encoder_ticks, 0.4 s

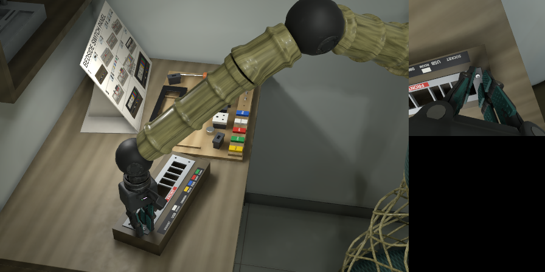R joints 122 -13 -14 78 25 -48 62, 891 -192 846, 1 0 -100, 97 23 1, 18. Torso joints 584. Base. Camera 1052 649 1868, -28 -70 -65, -93 36 0
3441,1901,1891,2939,2337,1506,2757,18,584,0,0,2048

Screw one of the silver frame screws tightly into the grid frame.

3444,1922,1918,2935,2295,1512,2652,16,584,0,0,2048
